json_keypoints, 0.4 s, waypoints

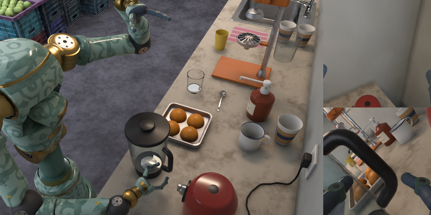R 422 58 123, 38 92 0, 71 -29 -65, 42, tips 0 -27 96, 0 26 97. L 340 171 560, 83 -55 -7, -55 -83 -3, 83, tips 0 50 96, 0 -49 97. Camera 633 -431 908, -29 67 -69, 91 41 1
{"right": {"points": [376.5, -52.7, 123.5, 400.4, 67.3, 143.5, 444.2, 49.2, 103.5], "thumb": [0.0, -26.7, 96.3], "index": [0.0, 26.2, 96.8]}, "left": {"points": [240.3, 236.8, 568.9, 311.4, 127.8, 558.8, 368.6, 213.6, 561.9], "thumb": [0.0, 49.7, 96.4], "index": [0.0, -49.4, 96.7]}}

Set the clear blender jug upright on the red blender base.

{"right": {"points": [391.6, -11.2, 123.6, 416.1, 108.5, 142.9, 458.6, 90.9, 104.1], "thumb": [0.0, -24.2, 96.3], "index": [0.0, 23.8, 96.8]}, "left": {"points": [240.4, 236.8, 568.8, 311.6, 127.7, 558.7, 368.8, 213.6, 562.0]}}
